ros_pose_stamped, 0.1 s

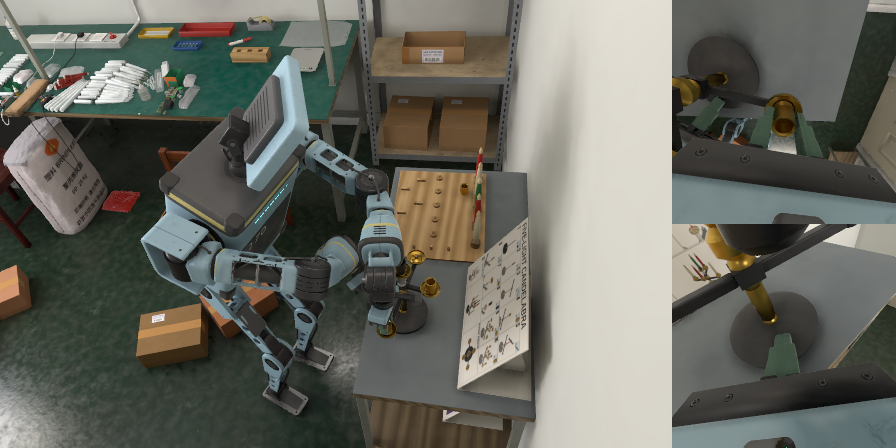R 462 48 32, 81 -25 -54, -29 -96 0, 0. L 535 -84 143, 1 1 -100, 13 -99 -1, 29. Base. Camera 950 -772 1445, -41 54 -73, 86 49 -12
right_pose: {position: {x: 0.4615, y: 0.0483, z: 0.0315}, orientation: {x: 0.867, y: -0.130, z: 0.476, w: 0.070}}
right_gripper: {position: 0.0000}
left_pose: {position: {x: 0.5351, y: -0.0844, z: 0.1435}, orientation: {x: -0.998, y: -0.065, z: -0.005, w: 0.003}}
left_gripper: {position: 0.0288}
base: {forward: 0.0000, left: 0.0000, turn_left: 0.000}

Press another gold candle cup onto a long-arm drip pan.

right_pose: {position: {x: 0.4639, y: 0.0459, z: 0.0181}, orientation: {x: 0.875, y: -0.129, z: 0.461, w: 0.071}}
left_pose: {position: {x: 0.5366, y: -0.0846, z: 0.1275}, orientation: {x: -0.998, y: -0.064, z: -0.001, w: 0.003}}
left_gripper: {position: 0.0147}
